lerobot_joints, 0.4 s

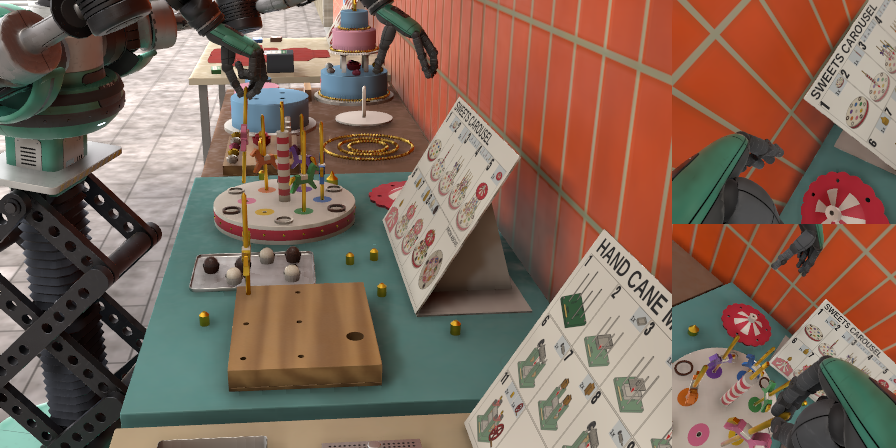R joints 122 20 -92 120 78 -79 84, 370 82 250, 0 -1 -100, 94 33 -1, 1, tips 15 41 123, 21 56 126, 7 58 126, -10 40 66, -22 39 59. L joints 99 49 -74 71 -101 71 -170, 656 298 260, -1 0 -100, -98 20 1, 96, tips 15 12 123, 21 -106 124, 4 -106 125, -13 -107 122, -28 -104 102. Torso joints 257. Base. Camera 858 -1389 573, -19 91 -37, 98 20 -1
{"right_j1.pos": 122.1, "right_j2.pos": 20.2, "right_j3.pos": -91.6, "right_j4.pos": 120.1, "right_j5.pos": 77.9, "right_j6.pos": -79.3, "right_j7.pos": 84.5, "right_grip.pos": 1, "right_thumb_x.pos": 15.3, "right_thumb_y.pos": 40.7, "right_thumb_z.pos": 122.7, "right_index_x.pos": 20.6, "right_index_y.pos": 55.6, "right_index_z.pos": 125.7, "right_middle_x.pos": 6.6, "right_middle_y.pos": 57.6, "right_middle_z.pos": 125.9, "right_ring_x.pos": -9.7, "right_ring_y.pos": 40.1, "right_ring_z.pos": 65.8, "right_little_x.pos": -21.5, "right_little_y.pos": 38.9, "right_little_z.pos": 59.5, "left_j1.pos": 98.8, "left_j2.pos": 48.7, "left_j3.pos": -73.8, "left_j4.pos": 71.0, "left_j5.pos": -101.0, "left_j6.pos": 71.4, "left_j7.pos": -169.7, "left_grip.pos": 100, "left_thumb_x.pos": 15.1, "left_thumb_y.pos": 12.0, "left_thumb_z.pos": 123.1, "left_index_x.pos": 21.1, "left_index_y.pos": -105.7, "left_index_z.pos": 124.2, "left_middle_x.pos": 4.0, "left_middle_y.pos": -106.2, "left_middle_z.pos": 125.3, "left_ring_x.pos": -12.5, "left_ring_y.pos": -106.9, "left_ring_z.pos": 121.5, "left_little_x.pos": -28.1, "left_little_y.pos": -104.4, "left_little_z.pos": 102.2, "t1.pos": 256.7, "forward.pos": 0.0, "left.pos": 0.0, "turn_left.pos": 0.0}

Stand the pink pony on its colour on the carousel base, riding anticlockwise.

{"right_j1.pos": 121.0, "right_j2.pos": 11.4, "right_j3.pos": -93.7, "right_j4.pos": 118.0, "right_j5.pos": 74.3, "right_j6.pos": -79.5, "right_j7.pos": 91.9, "right_grip.pos": 0, "right_thumb_x.pos": 16.1, "right_thumb_y.pos": 46.0, "right_thumb_z.pos": 120.7, "right_index_x.pos": 20.3, "right_index_y.pos": 52.6, "right_index_z.pos": 124.8, "right_middle_x.pos": 6.4, "right_middle_y.pos": 55.8, "right_middle_z.pos": 124.8, "right_ring_x.pos": -9.8, "right_ring_y.pos": 40.3, "right_ring_z.pos": 65.7, "right_little_x.pos": -21.4, "right_little_y.pos": 39.0, "right_little_z.pos": 59.5, "left_j1.pos": 98.8, "left_j2.pos": 48.7, "left_j3.pos": -73.8, "left_j4.pos": 71.0, "left_j5.pos": -101.0, "left_j6.pos": 71.4, "left_j7.pos": -169.6, "left_grip.pos": 100, "left_thumb_x.pos": 15.0, "left_thumb_y.pos": 12.0, "left_thumb_z.pos": 123.1, "left_index_x.pos": 21.1, "left_index_y.pos": -105.7, "left_index_z.pos": 124.2, "left_middle_x.pos": 4.0, "left_middle_y.pos": -106.2, "left_middle_z.pos": 125.3, "left_ring_x.pos": -12.6, "left_ring_y.pos": -106.9, "left_ring_z.pos": 121.5, "left_little_x.pos": -28.1, "left_little_y.pos": -104.4, "left_little_z.pos": 102.2, "t1.pos": 256.9, "forward.pos": 0.0, "left.pos": 0.0, "turn_left.pos": 0.0}
